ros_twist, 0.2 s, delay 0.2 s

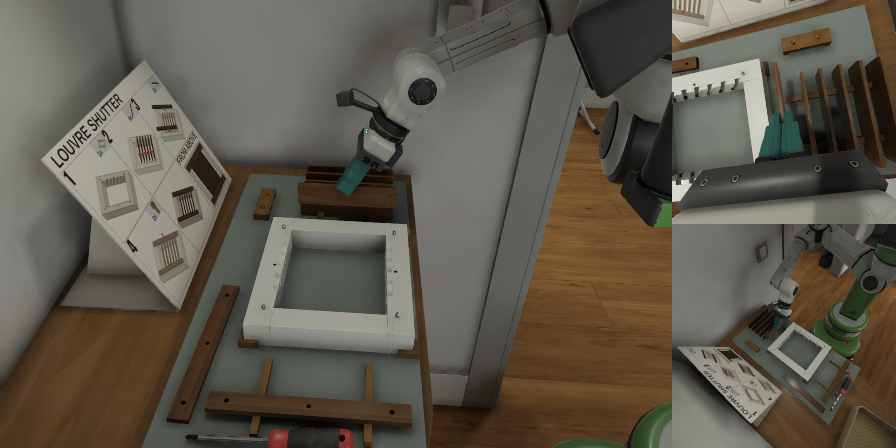R 660 -328 108, 50 -2 -87, -8 -100 -3, 5. Base. Camera 706 558 617, -3 -83 -56, -100 2 2

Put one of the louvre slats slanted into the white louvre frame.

twist: {linear: {x: 0.020, y: 0.150, z: -0.013}, angular: {x: 0.65, y: -0.05, z: -0.01}}
gripper: {position: 0.000}
cmd_vel: {linear: {x: 0.000, y: 0.000}, angular: {z: 0.00}}
